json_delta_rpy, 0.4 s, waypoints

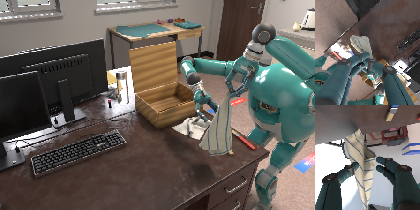R 525 -43 189, 23 86 -46, -96 26 0, 40, tips 0 -29 146, 12 28 147, -12 28 147. L 567 79 389, 16 -22 -96, 74 -62 27, 0, tips 0 -3 143, 12 -3 147, -12 -4 147. Base. Camera 1255 599 810, -48 -72 -51, -83 55 1

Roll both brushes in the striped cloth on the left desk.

{"right": {"position": {"x": -6.1, "y": 1.6, "z": 0.0}, "rotation": {"roll": -0.3, "pitch": 0.1, "yaw": -3.8}, "thumb": {"thumb_x": 0.0, "thumb_y": 0.2, "thumb_z": 0.0}, "index": {"index_x": 0.0, "index_y": -0.2, "index_z": 0.0}, "middle": {"middle_x": 0.0, "middle_y": 0.1, "middle_z": 0.0}}, "left": {"position": {"x": 5.0, "y": -3.3, "z": 0.0}, "rotation": {"roll": -1.6, "pitch": 1.3, "yaw": 15.5}, "thumb": {"thumb_x": 0.0, "thumb_y": -23.3, "thumb_z": -16.9}, "index": {"index_x": 0.0, "index_y": 22.4, "index_z": -13.0}, "middle": {"middle_x": 0.0, "middle_y": 22.3, "middle_z": -13.3}}, "base": {"forward": 0.0, "left": -0.9, "turn_left": 0.0}}
